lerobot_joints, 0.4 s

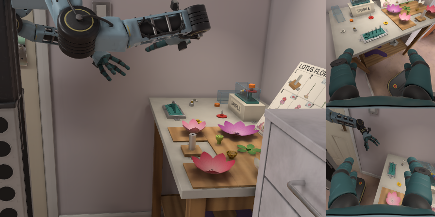R joints 13 41 -12 96 113 -87 4, 423 -155 1118, -10 94 -33, 98 15 13, 112, tips 19 -66 131, 19 66 131, -19 66 131, -19 -66 131. L joints -47 -2 20 125 67 -54 14, 315 230 939, 67 -47 -57, -57 -82 0, 112, tips 19 66 131, 19 -66 131, -19 -66 131, -19 66 131. Torso joints 866. Base. Camera 140 -1216 1218, 25 93 -29, 97 -24 4
{"right_j1.pos": 13.4, "right_j2.pos": 41.4, "right_j3.pos": -11.7, "right_j4.pos": 96.5, "right_j5.pos": 113.4, "right_j6.pos": -86.6, "right_j7.pos": 3.9, "right_grip.pos": 100, "right_thumb_x.pos": 18.6, "right_thumb_y.pos": -65.8, "right_thumb_z.pos": 131.2, "right_index_x.pos": 18.6, "right_index_y.pos": 65.7, "right_index_z.pos": 131.2, "right_middle_x.pos": -18.6, "right_middle_y.pos": 65.7, "right_middle_z.pos": 131.2, "right_ring_x.pos": -18.6, "right_ring_y.pos": -65.7, "right_ring_z.pos": 131.2, "left_j1.pos": -46.9, "left_j2.pos": -2.3, "left_j3.pos": 20.2, "left_j4.pos": 124.9, "left_j5.pos": 67.2, "left_j6.pos": -53.8, "left_j7.pos": 13.9, "left_grip.pos": 100, "left_thumb_x.pos": 18.6, "left_thumb_y.pos": 66.1, "left_thumb_z.pos": 131.0, "left_index_x.pos": 18.6, "left_index_y.pos": -66.1, "left_index_z.pos": 131.0, "left_middle_x.pos": -18.6, "left_middle_y.pos": -66.1, "left_middle_z.pos": 131.0, "left_ring_x.pos": -18.6, "left_ring_y.pos": 66.2, "left_ring_z.pos": 131.0, "t1.pos": 865.7, "forward.pos": 0.0, "left.pos": 0.0, "turn_left.pos": 0.0}

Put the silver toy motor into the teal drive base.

{"right_j1.pos": 13.4, "right_j2.pos": 41.4, "right_j3.pos": -11.8, "right_j4.pos": 96.5, "right_j5.pos": 113.3, "right_j6.pos": -86.5, "right_j7.pos": 3.9, "right_grip.pos": 100, "right_thumb_x.pos": 18.6, "right_thumb_y.pos": -65.8, "right_thumb_z.pos": 131.2, "right_index_x.pos": 18.6, "right_index_y.pos": 65.7, "right_index_z.pos": 131.2, "right_middle_x.pos": -18.6, "right_middle_y.pos": 65.7, "right_middle_z.pos": 131.2, "right_ring_x.pos": -18.6, "right_ring_y.pos": -65.7, "right_ring_z.pos": 131.2, "left_j1.pos": -46.9, "left_j2.pos": -2.2, "left_j3.pos": 20.3, "left_j4.pos": 124.9, "left_j5.pos": 67.3, "left_j6.pos": -53.8, "left_j7.pos": 13.9, "left_grip.pos": 100, "left_thumb_x.pos": 18.6, "left_thumb_y.pos": 66.1, "left_thumb_z.pos": 131.0, "left_index_x.pos": 18.6, "left_index_y.pos": -66.2, "left_index_z.pos": 131.0, "left_middle_x.pos": -18.6, "left_middle_y.pos": -66.2, "left_middle_z.pos": 131.0, "left_ring_x.pos": -18.6, "left_ring_y.pos": 66.2, "left_ring_z.pos": 131.0, "t1.pos": 865.7, "forward.pos": 16.0, "left.pos": -35.7, "turn_left.pos": 12.5}
